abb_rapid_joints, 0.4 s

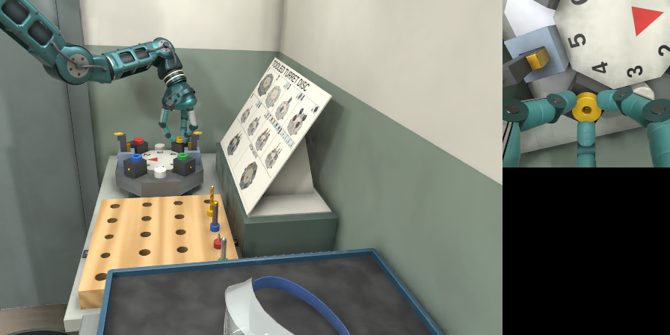R joints -49 35 63 -40 -93 -99, 458 329 970, 1 0 -100, -81 58 -1, 23, tips 0 -19 152, 17 10 152, -17 10 152. Torso joints 822. Base. Camera 636 -768 1387, 3 91 -42, 100 0 6
MoveAbsJ [-49.3,34.9,63.4,-40.5,-92.9,-99.0], vmax, fine, tool0;
g_MoveTo 22.7;
Set_thumb [0.0,-19.3,152.1];
Set_index [17.4,10.0,151.8];
Set_middle [-17.1,9.9,151.8];
Set_torso [822.5];
Set_base [0.0,0.0,0.0];

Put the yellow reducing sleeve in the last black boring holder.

MoveAbsJ [-49.4,35.0,62.5,-40.5,-92.3,-98.4], vmax, fine, tool0;
g_MoveTo 7.8;
Set_thumb [0.0,-7.2,146.7];
Set_index [2.2,1.5,143.6];
Set_middle [-1.9,1.4,143.6];
Set_base [0.2,0.0,0.0];
